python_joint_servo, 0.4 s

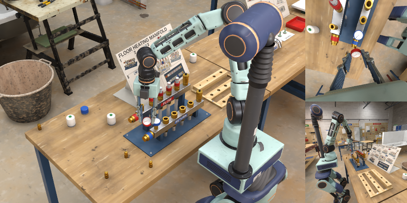R joints 37 28 84 119 -28 61 117, 339 215 194, -4 4 -100, -83 -56 1, 38. Torso joints 322. Base. Camera -569 1048 1253, 57 -54 -62, -69 -72 0
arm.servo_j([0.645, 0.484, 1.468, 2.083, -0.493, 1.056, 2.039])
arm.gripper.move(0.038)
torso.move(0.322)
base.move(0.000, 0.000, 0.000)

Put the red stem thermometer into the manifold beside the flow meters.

arm.servo_j([0.818, 0.663, 1.500, 1.964, -0.424, 1.133, 1.864])
arm.gripper.move(0.029)
